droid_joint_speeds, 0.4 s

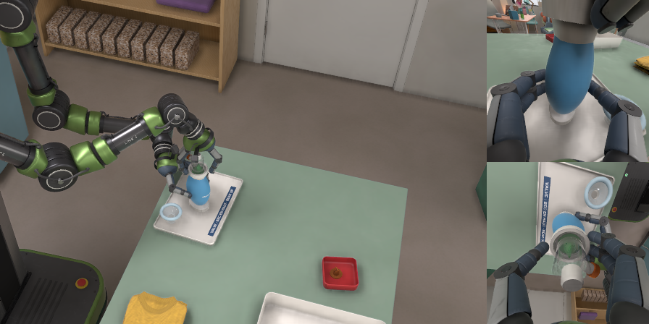R joints -37 36 76 -17 -75 -155, 614 144 1013, 0 0 -100, -98 -19 1, 58, tips 0 -38 145, 12 38 147, -12 37 147. L joints 14 1 81 82 -82 2, 604 147 921, 86 -47 -22, -48 -88 1, 54, tips 0 35 144, 12 -37 146, -12 -37 146. Torso joints 688. Base. Camera 954 -1142 2414, -11 69 -72, 98 21 5

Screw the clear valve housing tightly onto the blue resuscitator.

[-0.12, 0.12, -0.22, -0.71, -0.33, 1.15, 0.63, 0.000, 0.024, -0.004, 0.000, -0.017, -0.002, 0.000, -0.018, -0.002, 0.00, 0.00, 0.00, 0.00, 0.00, 0.00, 0.69, 0.000, 0.000, 0.000, 0.000, 0.000, 0.000, 0.000, 0.000, 0.000, 0.000, 0.000, 0.000, 0.000]
